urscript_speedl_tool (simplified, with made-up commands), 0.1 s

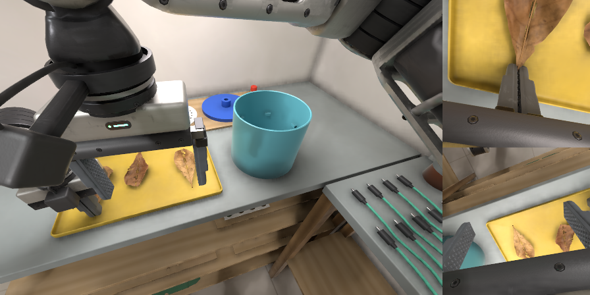R -86 193 141, 0 100 0, -98 0 -18, 110. L -275 366 193, 0 100 0, 94 0 34, 1. Base. Head -10 43. Camera 1246, 0 69 73, 100 0 0

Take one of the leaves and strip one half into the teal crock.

right: speedl(in_tool([-0.036, -0.022, -0.005, 0.02, -0.09, -0.04]), a=5)
right: rq_move(0)
left: speedl(in_tool([0.000, -0.001, -0.038, 0.00, 0.00, 0.00]), a=5)
left: rq_move(254)
set_base([0.000, 0.000, 0.00])
set_head([0.00, 0.00])
